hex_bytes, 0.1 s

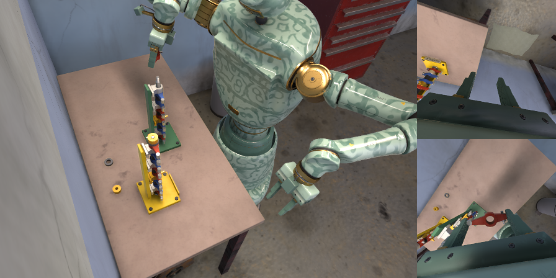R -127 696 875, -23 97 2, 17 2 98, 81. L 267 812 394, -38 90 -22, 51 0 -86, 48. Base. Camera 1018, 7 80 60, 100 -8 0

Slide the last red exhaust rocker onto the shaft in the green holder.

7FF7C57AC84180871A5A0800800800800800800903800800800
